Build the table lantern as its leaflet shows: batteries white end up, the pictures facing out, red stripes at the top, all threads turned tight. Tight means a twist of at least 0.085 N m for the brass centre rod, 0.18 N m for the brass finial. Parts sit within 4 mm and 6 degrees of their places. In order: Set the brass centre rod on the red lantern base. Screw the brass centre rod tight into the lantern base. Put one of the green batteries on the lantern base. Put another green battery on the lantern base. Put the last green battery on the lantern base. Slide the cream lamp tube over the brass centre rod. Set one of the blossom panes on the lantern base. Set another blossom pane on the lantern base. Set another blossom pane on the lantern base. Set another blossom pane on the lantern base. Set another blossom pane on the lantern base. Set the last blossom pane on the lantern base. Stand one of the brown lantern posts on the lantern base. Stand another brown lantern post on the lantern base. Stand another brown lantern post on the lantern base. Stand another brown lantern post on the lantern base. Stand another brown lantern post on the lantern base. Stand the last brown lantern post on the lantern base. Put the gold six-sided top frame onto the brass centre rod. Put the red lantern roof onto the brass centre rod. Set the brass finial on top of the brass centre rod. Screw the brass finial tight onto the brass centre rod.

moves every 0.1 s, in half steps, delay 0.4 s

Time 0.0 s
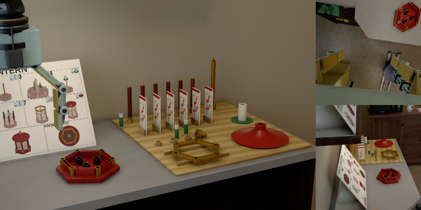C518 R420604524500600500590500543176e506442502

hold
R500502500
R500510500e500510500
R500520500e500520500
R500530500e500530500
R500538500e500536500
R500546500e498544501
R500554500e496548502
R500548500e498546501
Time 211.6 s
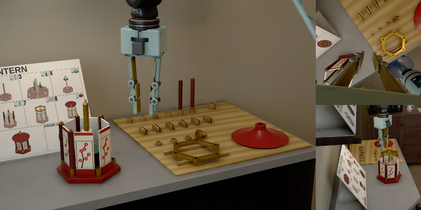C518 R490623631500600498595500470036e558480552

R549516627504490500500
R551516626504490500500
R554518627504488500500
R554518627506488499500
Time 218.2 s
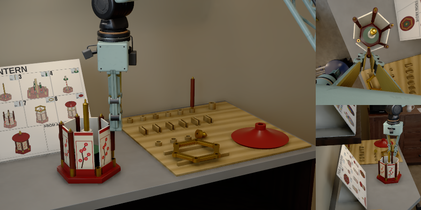C518 R469626603500600500501500600014e548480540

R500504500
R500508500
R500512500
R500514500
R500512500
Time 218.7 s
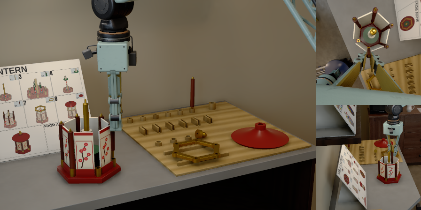C518 R469626603500600500501500600014e548480540

R500510500
R500512500
R500512500
R500512500
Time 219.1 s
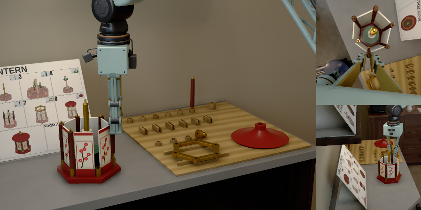C518 R469629603500600500501500600014e547481541

R500510500
R500512500
R500510500
R500506500
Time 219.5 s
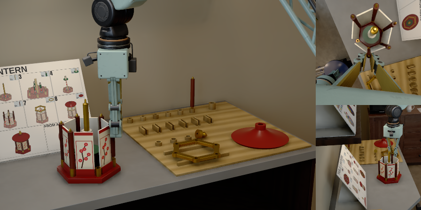C518 R469631603500600500501500600014e546481542

hold
hold
R500504500500500500522
hold
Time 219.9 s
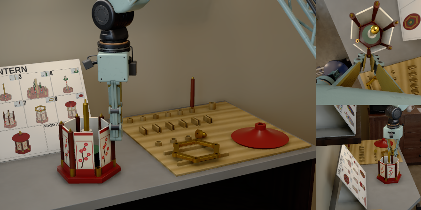C518 R469633603500600500501500600014e545482542

hold
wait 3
R511498499
R529494500
R549492514500504500500
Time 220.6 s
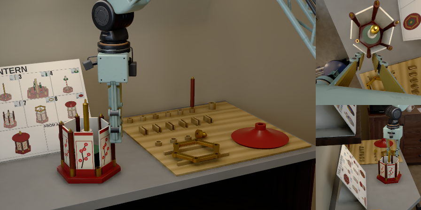C518 R469634603500600500501500600036e545482542

R561492544500514500500
R568496574499522498500
R570498600499530498500
R568498611500532500500
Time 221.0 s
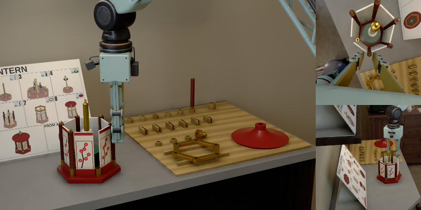C518 R473633603500600500501500600036e549480542

R570500615500534500500
R571498612501534497500
R569500613503534496500
R569500613504534498500
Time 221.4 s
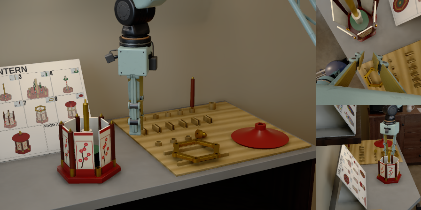C518 R486632620499600500518500598036e556481552

R569500613504532498500
R570498615504532498500
R567502614504534498500
R569500613504534498500
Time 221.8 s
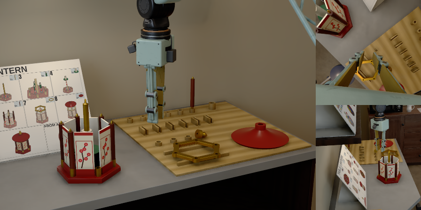C518 R501632643499600498541502591036e562486565

R569500613504534498500
R570500615504534498500
R569500613504534498500
R567502614505532497500
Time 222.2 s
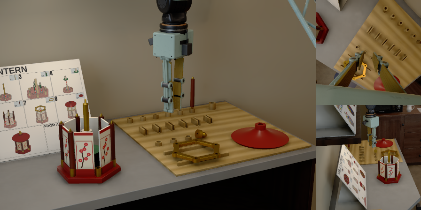C518 R515631667499600498562502578036e569494579

R564502616505532497500
R554504614504530498500
R535508607504524498500
R514512586504514500500
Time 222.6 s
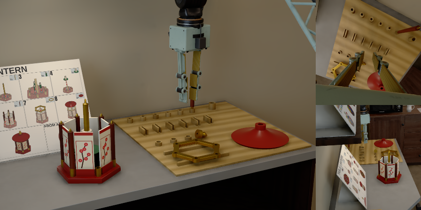C518 R528631688499600498578502563036e574502590

R497512559506506499500
R492508535
R491504513
R495502504504500498500
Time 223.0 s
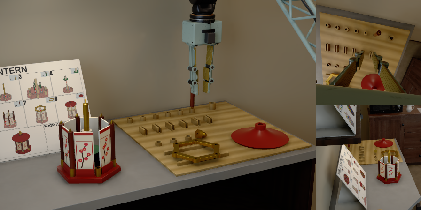C518 R539631713499600498590501544036e578522608

R497500499
hold
hold
hold
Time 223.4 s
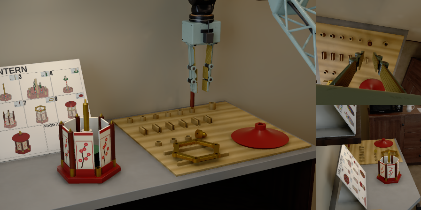C518 R539633719500600499590500543036e577526611

hold
hold
R494502507500500500492
R490506516
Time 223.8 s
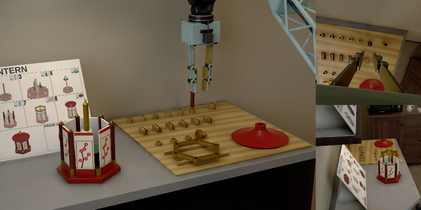C518 R539633719500600500590500543036e577525610

R485512529
R482514537
R483512535
R487508524
R494502512
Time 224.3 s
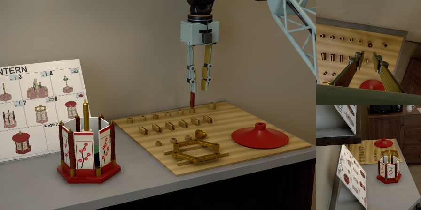C518 R537634721500600500590500543028e576530613

hold
hold
hold
R500500500501500502472
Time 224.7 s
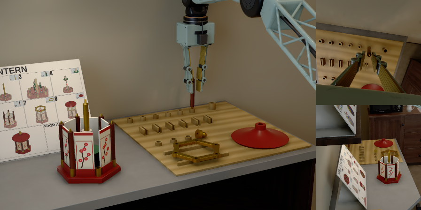C518 R534635727500600500590500543028e574540617

hold
hold
hold
hold
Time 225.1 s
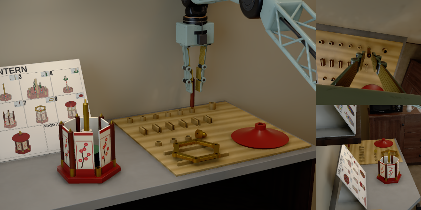C518 R534635728500600500590500543028e574539617

hold
hold
hold
R500482500
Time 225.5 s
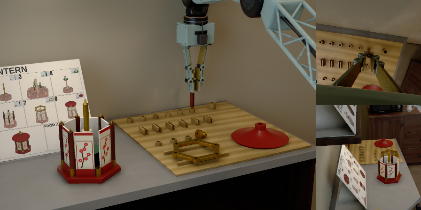C518 R534635728500600500590500543014e574539617

R498466496
R487460468
R472472436
R459482404
R456486388499498498500
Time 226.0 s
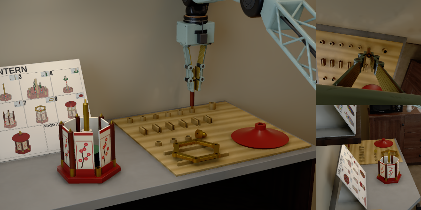C518 R534632727499600500590500543014e574538616

R454490380
R455490377497498499500
R455492377496498500500
R453492378
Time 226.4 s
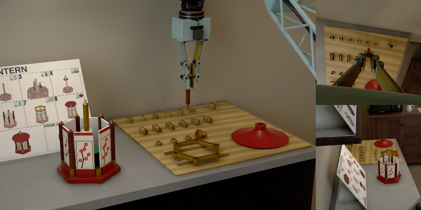C518 R527629710500600502590500543014e572518603

R454492380
R453494378496498500500
R454492380
R452494381496498500500
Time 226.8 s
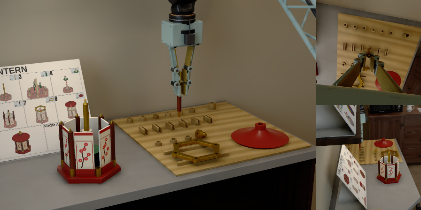C518 R518627685500600503590499544014e569499585

R452494381
R452494381494498501500
R448492381
R447492384496498500500
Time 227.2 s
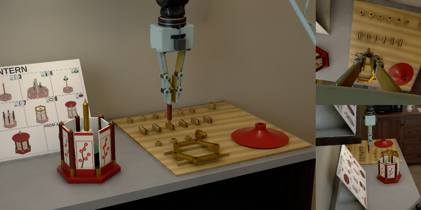C518 R508626659500600503589499545014e565487569

R441494384496498500500
R440494387496498500500
R433494388496498500500
R431494391
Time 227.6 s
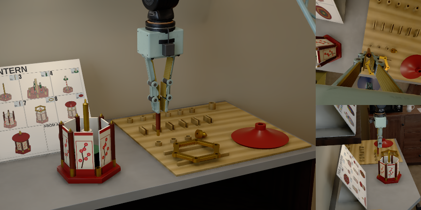C518 R498625634500600502589499546014e562479554

R425494394496498500500
R422492396
R420494396495498503500
R421496403
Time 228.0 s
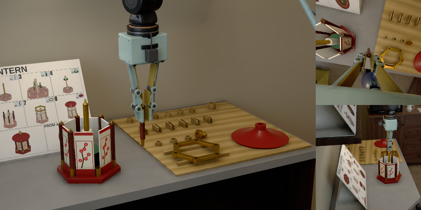C518 R485624611500600502588498547014e557475541

R423504426497498504500
R425512454
R444516489
R468514511
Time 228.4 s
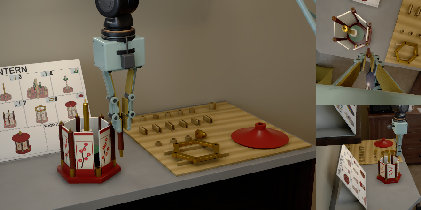C518 R472623592501600502588498548014e552474533

R487508515497500504500
R495504509
hold
hold
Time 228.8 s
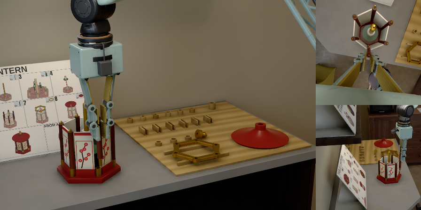C518 R459625584501600501587499549014e543478530

hold
hold
hold
hold
